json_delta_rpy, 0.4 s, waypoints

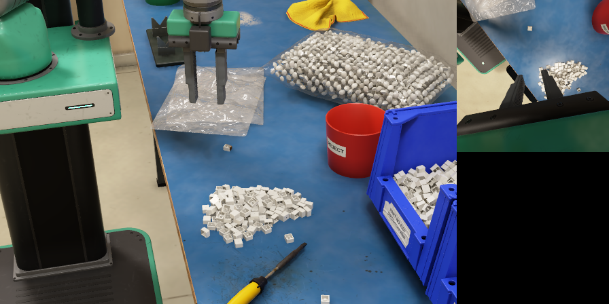R 296 329 174, 1 0 -100, 34 94 0, 36. Camera 1423 151 788, -83 16 -54, 20 98 -3

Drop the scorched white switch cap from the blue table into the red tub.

{"arm": {"position": {"x": -92.5, "y": 49.1, "z": -124.8}, "rotation": {"roll": 0.3, "pitch": 0.1, "yaw": -15.7}}}
